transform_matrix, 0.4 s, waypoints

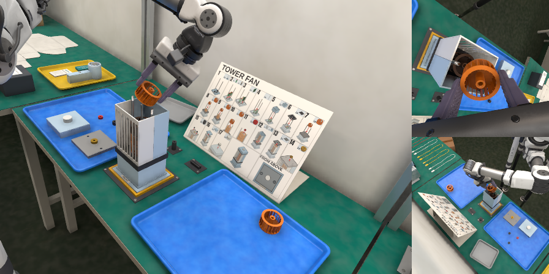R 548 -122 287, -28 51 -82, -40 71 58, 56. Base. Camera 36 -550 607, 74 38 -56, 52 -84 13
matrix: -0.871 -0.405 -0.279 0.548 -0.492 0.708 0.507 -0.122 -0.007 0.578 -0.816 0.287; gripper: 0.056
base: 0.000 0.000 0.000

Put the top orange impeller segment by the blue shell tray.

matrix: -0.869 -0.473 -0.143 0.543 -0.494 0.825 0.275 -0.112 -0.013 0.310 -0.951 0.291; gripper: 0.052
